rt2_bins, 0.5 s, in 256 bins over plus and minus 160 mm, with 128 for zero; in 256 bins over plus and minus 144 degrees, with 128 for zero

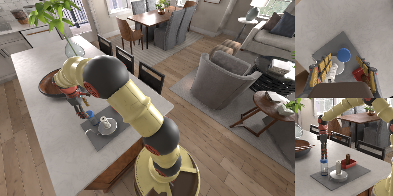R 621 116 183, 1 0 -100, 81 -59 1, 90. Camera 30 137 834, 43 -47 -77, -73 -68 0

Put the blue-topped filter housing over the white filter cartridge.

0 128 128 108 128 128 128 99
